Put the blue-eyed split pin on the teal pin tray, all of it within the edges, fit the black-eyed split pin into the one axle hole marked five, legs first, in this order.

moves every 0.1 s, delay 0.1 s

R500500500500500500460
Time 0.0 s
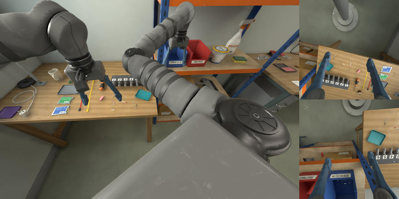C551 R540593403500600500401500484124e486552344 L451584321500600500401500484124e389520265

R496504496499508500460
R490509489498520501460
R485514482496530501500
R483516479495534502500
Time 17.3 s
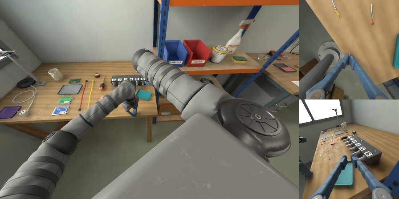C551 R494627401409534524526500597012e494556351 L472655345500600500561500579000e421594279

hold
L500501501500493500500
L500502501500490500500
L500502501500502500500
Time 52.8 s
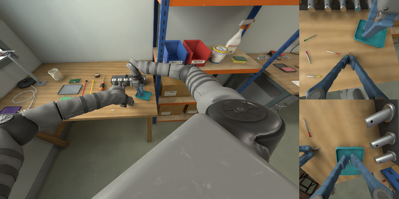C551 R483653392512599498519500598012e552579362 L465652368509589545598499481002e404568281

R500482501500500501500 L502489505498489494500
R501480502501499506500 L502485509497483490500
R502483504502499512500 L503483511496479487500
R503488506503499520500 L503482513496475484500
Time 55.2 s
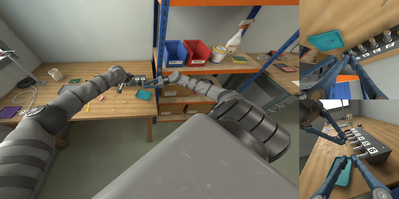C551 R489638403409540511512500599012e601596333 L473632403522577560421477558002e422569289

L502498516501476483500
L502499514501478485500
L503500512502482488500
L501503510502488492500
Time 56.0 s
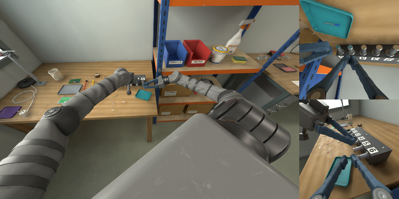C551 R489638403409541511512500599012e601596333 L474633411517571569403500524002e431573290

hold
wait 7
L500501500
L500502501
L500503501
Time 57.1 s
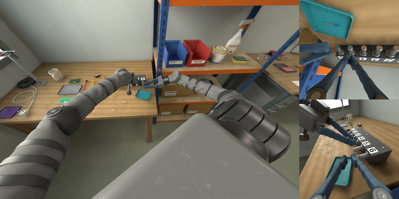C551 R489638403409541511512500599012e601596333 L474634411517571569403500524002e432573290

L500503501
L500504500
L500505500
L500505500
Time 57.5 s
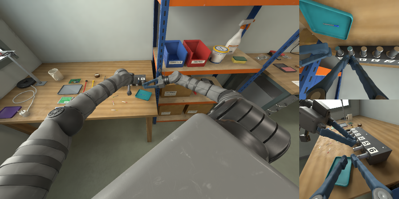C551 R489638403409541511512500599012e601596333 L474635412517571569403500524002e433574290

hold
hold
hold
L499504499
L499508499
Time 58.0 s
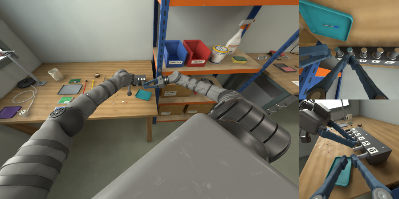C551 R489638403409541511512500599012e601596333 L474636412517571569403500524002e433574290

L499510500
L500508500
hold
L500502500
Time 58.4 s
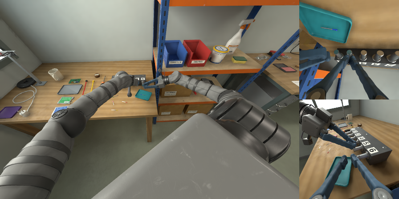C551 R489638403409541511512500599012e601596333 L473639412517571569403500524002e434576290

L500501500
hold
hold
L500501500500500500510
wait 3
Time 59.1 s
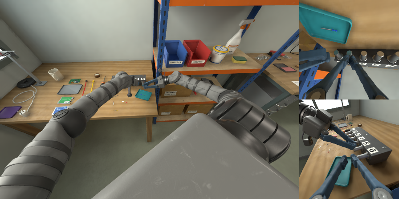C551 R489638403409541511512500599012e601596333 L474639412517571569403500524004e434576290

hold
hold
L500498499500500500514
L499495496e490494500
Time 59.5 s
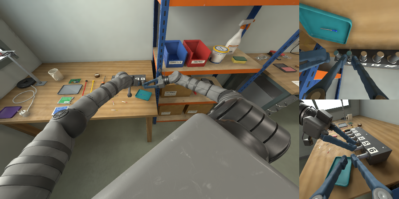C551 R489638403409541511512500599012e601596333 L474639411517571569403500524029e434576290

L497488491e477489498
L495478483
L495473479
L495473478
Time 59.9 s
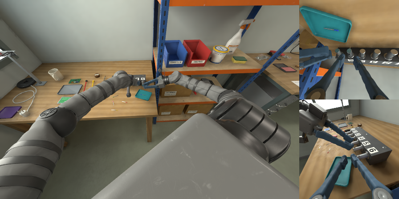C551 R489638403409540511512500599012e601596333 L472633406517570569403500524030e423571289

L496478482
L497484488
L498490493
hold
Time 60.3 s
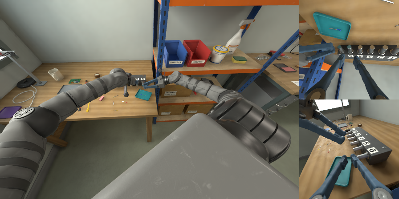C551 R489638403409540511512500599012e601596333 L471627402517570569403500524030e416568287

hold
hold
hold
hold
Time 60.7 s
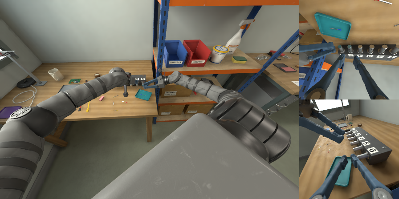C551 R489638403409541511512500599012e601596333 L471626401517571569403500524030e415568287

hold
hold
hold
hold
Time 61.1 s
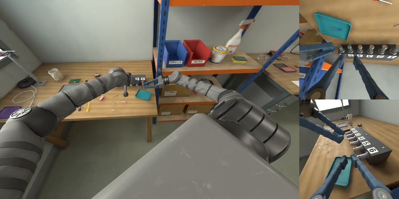C551 R489638403409541511512500599012e601596333 L471626401517571569403500524030e415568287

done
